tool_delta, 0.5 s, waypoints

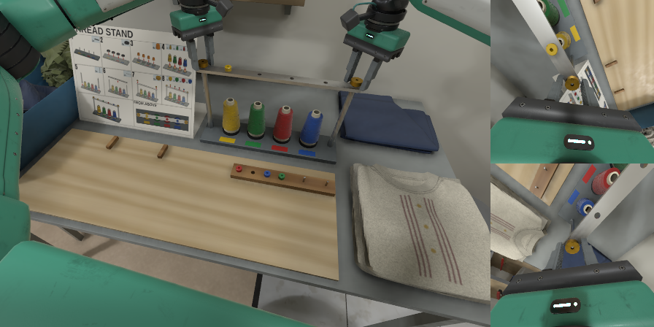R 273 298 511, 0 100 0, -59 0 81, 36. L -108 299 594, 0 100 0, -77 0 -64, 36. Base. Head 15 50. Camera 537, 1 77 64, 100 -1 0

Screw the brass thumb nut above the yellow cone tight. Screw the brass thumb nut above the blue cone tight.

R500500501500500396464 L500500500500499396464 B500500500 E499500
